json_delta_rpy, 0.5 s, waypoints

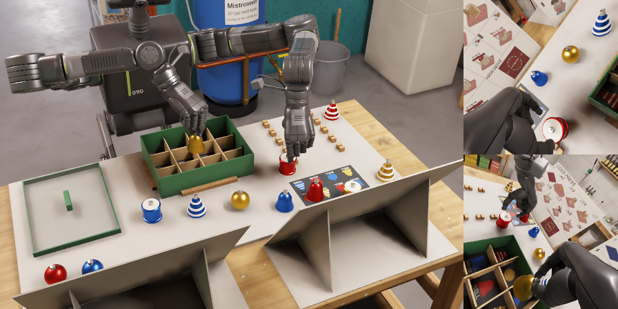R 510 23 1034, 4 2 -100, 83 55 5, 1, tips 15 34 125, 16 56 126, 7 45 63, -10 42 56, -22 42 51. L 596 253 963, -25 9 -96, -91 33 27, 29, tips 15 -16 124, 15 -78 125, 6 -44 74, -10 -40 66, -21 -39 59. Base. Camera 1575 -297 1852, -72 28 -63, 37 93 -1

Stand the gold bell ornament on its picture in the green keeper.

{"right": {"position": {"x": -111.2, "y": 108.9, "z": -11.8}, "rotation": {"roll": 0.0, "pitch": 0.3, "yaw": 11.4}, "grip": 0.00, "thumb": {"thumb_x": 1.2, "thumb_y": 10.4, "thumb_z": -2.9}, "index": {"index_x": 1.5, "index_y": -10.7, "index_z": -3.5}, "middle": {"middle_x": 0.0, "middle_y": -0.5, "middle_z": 0.6}, "ring": {"ring_x": 0.3, "ring_y": -0.2, "ring_z": 0.0}, "little": {"little_x": 0.7, "little_y": -0.8, "little_z": 0.7}}, "left": {"position": {"x": 0.1, "y": 0.2, "z": 0.0}, "grip": 0.31, "thumb": {"thumb_x": -0.1, "thumb_y": -0.1, "thumb_z": 0.0}, "index": {"index_x": 0.0, "index_y": 0.1, "index_z": 0.0}, "middle": {"middle_x": 0.0, "middle_y": 0.4, "middle_z": -0.7}, "ring": {"ring_x": 0.0, "ring_y": 0.0, "ring_z": 0.2}, "little": {"little_x": -0.3, "little_y": 0.0, "little_z": -0.7}}}
